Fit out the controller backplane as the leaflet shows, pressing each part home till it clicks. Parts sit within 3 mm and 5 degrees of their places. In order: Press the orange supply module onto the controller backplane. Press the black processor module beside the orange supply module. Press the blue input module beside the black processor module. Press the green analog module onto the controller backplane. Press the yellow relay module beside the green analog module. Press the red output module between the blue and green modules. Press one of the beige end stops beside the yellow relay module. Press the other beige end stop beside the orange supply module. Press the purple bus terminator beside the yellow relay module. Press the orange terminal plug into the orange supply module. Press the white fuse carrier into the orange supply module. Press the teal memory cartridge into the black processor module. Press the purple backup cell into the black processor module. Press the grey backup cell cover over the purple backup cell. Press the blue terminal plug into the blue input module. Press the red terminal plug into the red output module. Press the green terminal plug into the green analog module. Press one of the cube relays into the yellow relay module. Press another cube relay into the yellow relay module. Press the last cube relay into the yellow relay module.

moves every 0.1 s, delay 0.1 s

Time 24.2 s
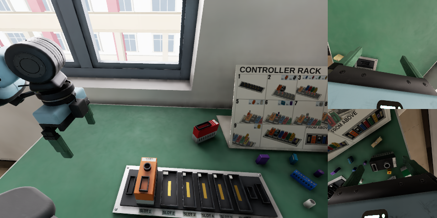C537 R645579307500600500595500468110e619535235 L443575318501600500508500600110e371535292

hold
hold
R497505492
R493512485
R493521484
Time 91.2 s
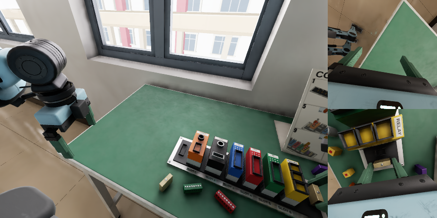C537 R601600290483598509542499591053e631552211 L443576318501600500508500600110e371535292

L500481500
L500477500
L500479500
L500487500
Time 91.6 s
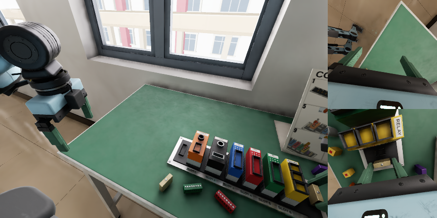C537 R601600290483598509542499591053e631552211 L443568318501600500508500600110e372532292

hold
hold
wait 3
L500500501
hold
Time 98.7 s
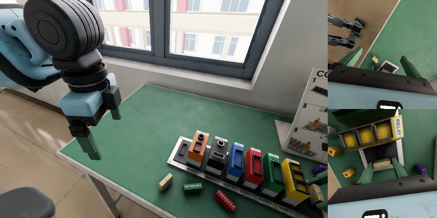C537 R601599290483598509542499591053e631550210 L467561307500600500507500600110e396534314

R504480501 L509492498500501500460e506485501
R515476504499500498500 L513496497500506500460e512489504
R527477507497499495500 L516504497500511500465
R536476509497499494500 L519510497500514500500
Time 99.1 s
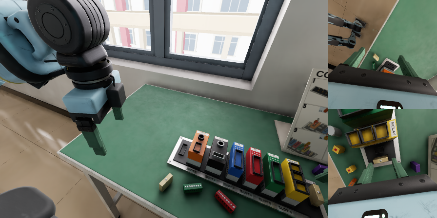C537 R604592291484598509542499591053e631547211 L471559307500600500511500599087e399531315

R540476510497500493500 L521513496500516500500
R542476510496500492500 L523516495500517500500
R540477510496500492500 L525518495500517500500
R532482509497500494500 L525520496500516500500
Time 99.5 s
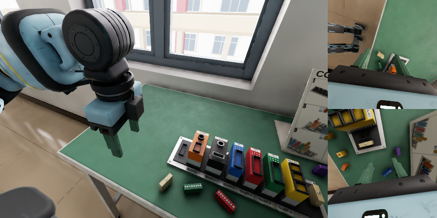C537 R621581295493600503542500591053e629542217 L480565305500600500534500594067e408533319

R523487506498500496500 L526520495500517500500
R512493503 L524519495500517500500e523508507
R504498501 L522518495500517499500e520507505
R501500500500500499500 L519516496500516499500
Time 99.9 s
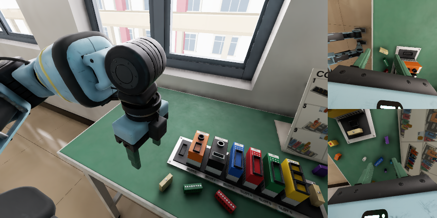C537 R631575297499600500542501591053e626538222 L491574303499600500557501582067e420536323

L516514497500513500500
L514514498500508500500
L512514498
L507511499
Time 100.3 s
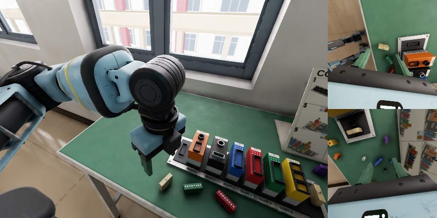C537 R631574297500600500542500591053e626537222 L498580301499600500572501570067e427539324

L503507499
hold
hold
L500500500
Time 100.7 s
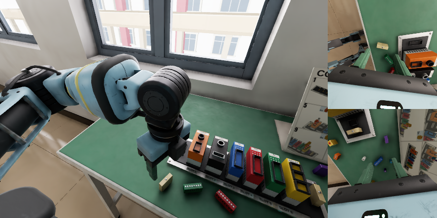C537 R631575297500600500542500591053e626538222 L501583301500600500572500570067e429541324

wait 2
L501511499500499500500
L502522499500498500500
L502530499
L501533499500499499500
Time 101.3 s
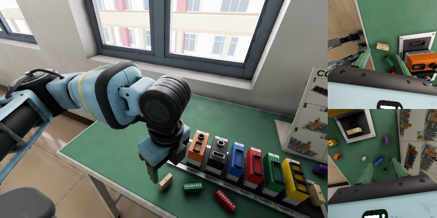C537 R631575297500600500542500591053e626538222 L501588301500600500571500571067e429544325

L500529499e496513499
L500522500
L501514500
L500508500
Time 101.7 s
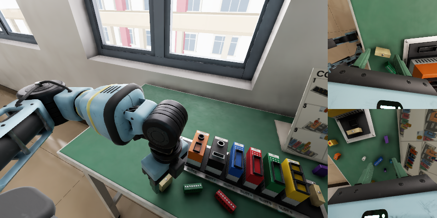C537 R631575297500600500542500591053e627538222 L501601301500600500570500571067e429551324

L500503500
hold
L500500500
hold
L500500500500500500460
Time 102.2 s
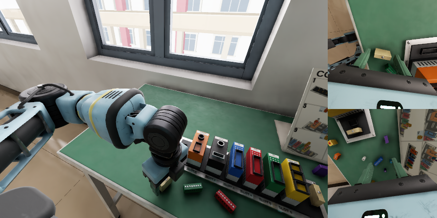C537 R631575297500600500542500591053e626538222 L501603301500600500570500571067e429552324

L500500500500500500460
L500500500500500500460
L500500500500500500460
L500498500500500500490
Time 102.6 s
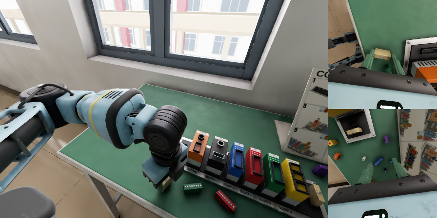C537 R631575297500600500542500591053e626538222 L501603301500600500570500571043e429552324

L501489502500500500490
L503478505500499500490
L509474515500496500500
L516476527500491500500
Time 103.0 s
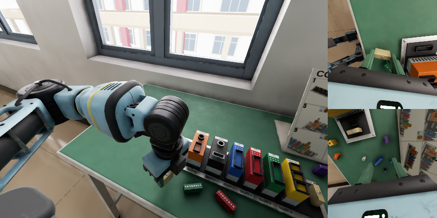C537 R631575297500600500542500591053e626538222 L502597302500600500569500572043e429550324

L522484537500487500500
L526493543501485500500e519493501
L526498543501485500500e523495500
L524501539501487500500e521498500
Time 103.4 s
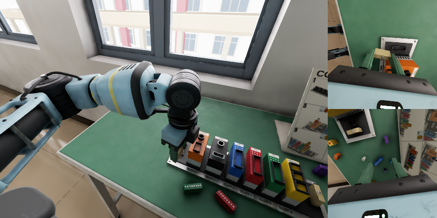C537 R631575297500600500542500591053e626538222 L514591321500600500551500586043e438545325

L516508527501491500500e515502499
L508514514501496500500e507506499
R499499500 L503512505
L500510501500499500500
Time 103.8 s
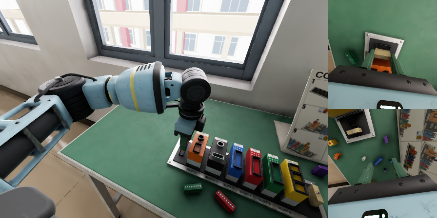C537 R631576297500600500542500591053e627538222 L518596329500600500544500590043e442548325

hold
L500501500
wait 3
L499501501
L498503502
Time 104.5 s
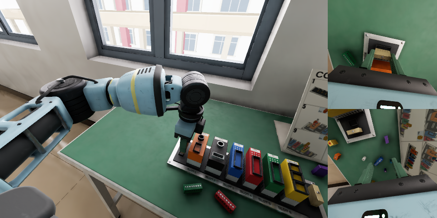C537 R631576297500600500542500591053e627538222 L518597329500600500543500590043e442548325

L498504502499499499500
L498505502
L498505502
L500505501
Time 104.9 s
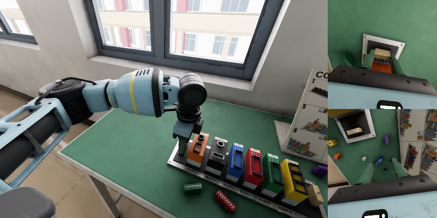C537 R631576297500600500542500591053e627538222 L517599330501600499543500590043e441549325

L500505500
L500505499
L500505499
L500505500
